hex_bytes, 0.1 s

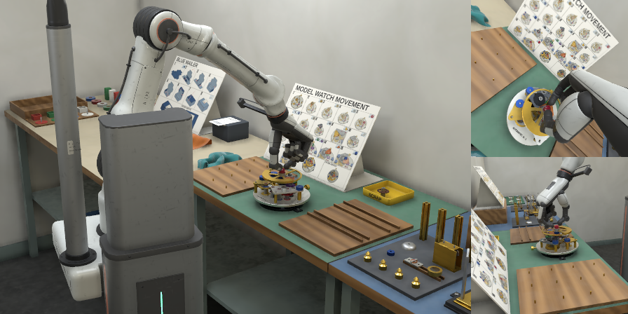R 149 766 2015, -9 99 -13, 69 15 71, 5, tips 25 48 155, 25 86 157, 9 64 89, -15 61 79, -31 59 72. Base. Camera 872, 0 34 94, 100 0 0

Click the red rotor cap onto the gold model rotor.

800800800800800800DAD7FB7C18077FD8437FA8007F28308077F182F7FF7FF81C800800800
